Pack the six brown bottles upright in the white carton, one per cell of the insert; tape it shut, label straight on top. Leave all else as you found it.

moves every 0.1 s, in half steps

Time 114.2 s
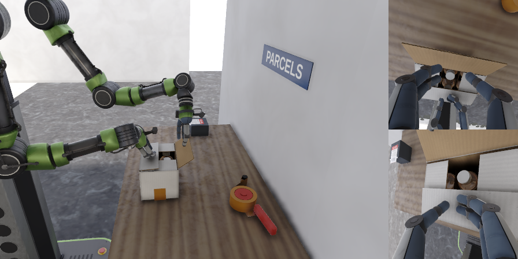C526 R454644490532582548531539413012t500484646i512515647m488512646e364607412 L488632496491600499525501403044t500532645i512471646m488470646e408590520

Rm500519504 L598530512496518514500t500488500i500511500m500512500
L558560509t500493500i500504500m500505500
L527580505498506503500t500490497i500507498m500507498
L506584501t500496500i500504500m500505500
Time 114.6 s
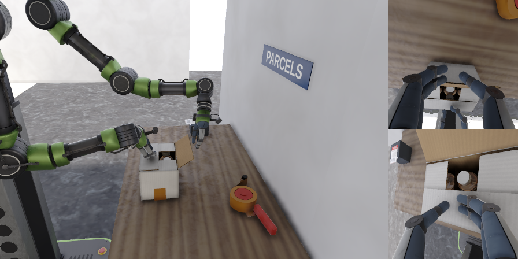C526 R454644490532582548531539413014t500484646i512515647m488516647e363607411 L504639498483598498515500401019t500518645i512482646m488482646e424576521

L497574501t500495498i500504499m500505499
Rm500514503 L485538498t500502501i500499501m500499501
L470498496t500498500i500501500m500502500
Rm500513503 L451464492t500490497i500507498m500507498
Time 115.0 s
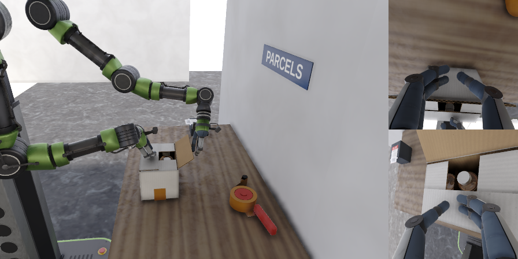C526 R454644490532582548531539413014t500484646i512515647m488516647e363607411 L503647498483598497515500401014t500516644i512485646m488485646e425576521

L436446490t500501500i500500501m500500501
L425444490t500495499i500505499m500505499
Rm500512504 L416452489t500506503i500497502m500497502
L409464488t500504502i500498501m500497501
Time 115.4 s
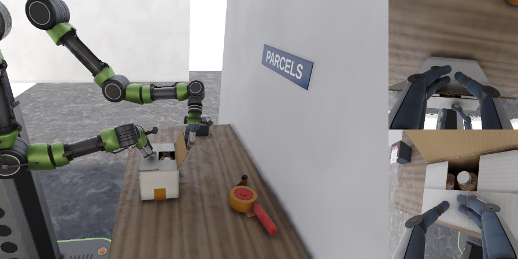C526 R454644490532582548531539413014t500484646i512515647m488516647e363607411 L495640497484599497514500401006t500511643i512488645m488488646e413586520

L405476488
Rm500511503 L405492488
L405508488m500498500
L412528487
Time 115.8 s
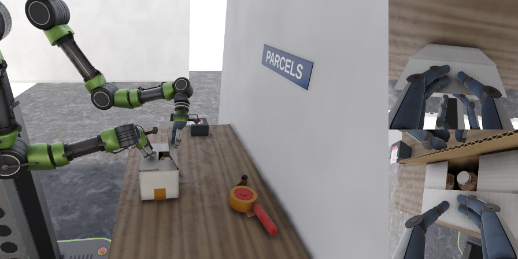C526 R454644490532582548531539413014t500484646i512515647m488516647e363607411 L479637495484599498515500401013t500516645i512486647m488485647e400595520

Rm500511503 L423542489
L440552492
Rm500510503 L453554493m500498501
L470544496
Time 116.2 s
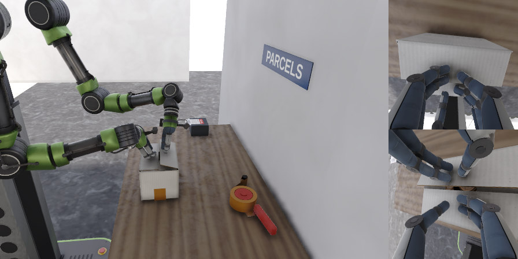C526 R454644490532582548531539413014t500484646i512515647m488516647e364607411 L469643493483599498514500401013t500516645i512486647m488486646e391600520

hold
Lm500500501
Rm500509502 Lm500501500
hold
